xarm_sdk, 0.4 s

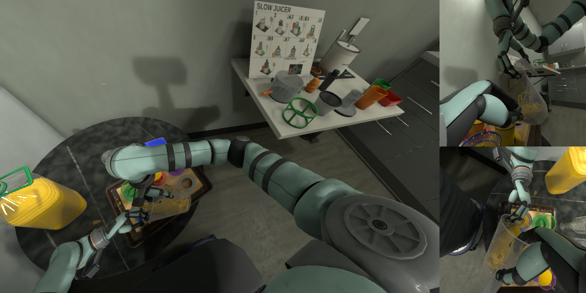R 397 -10 649, -40 -60 -69, 29 63 -72, 46, tips 13 13 105, 18 71 106, 3 72 106. L 378 75 555, -25 -84 -49, -69 51 -52, 0, tips 12 -34 104, 17 -44 105, 4 -45 104. Base. Head -29 39. Camera 245 -40 1172, 42 -37 -83, -45 -88 17
right.set_servo_cartesian([397.2, -9.9, 649.3, -134.0, -4.5, 150.6])
right.set_gripper_position(488)
right.move_thumb(12.7, 12.9, 104.7)
right.move_index(17.7, 71.4, 105.7)
right.move_middle(3.3, 72.0, 106.4)
left.set_servo_cartesian([378.3, 74.7, 554.5, -133.0, -44.6, -163.6])
left.set_gripper_position(0)
left.move_thumb(12.4, -33.7, 104.1)
left.move_index(17.2, -43.7, 104.8)
left.move_middle(3.7, -45.3, 104.0)
base.move(0.0, 0.0, 0.0)
head.move(-28.5, 39.0)

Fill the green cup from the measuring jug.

right.set_servo_cartesian([394.9, -13.9, 649.9, -137.0, -4.7, 150.8])
right.set_gripper_position(330)
right.move_thumb(16.0, 40.2, 97.7)
right.move_index(17.7, 61.3, 105.8)
right.move_middle(3.3, 56.9, 102.5)
left.set_servo_cartesian([376.9, 72.5, 557.9, -135.3, -43.0, -161.9])
left.move_thumb(18.1, -62.6, 88.2)
left.move_index(16.2, -26.0, 95.6)
left.move_middle(4.5, -36.8, 100.1)
base.move(0.1, 0.1, 0.0)
head.move(-28.3, 39.0)
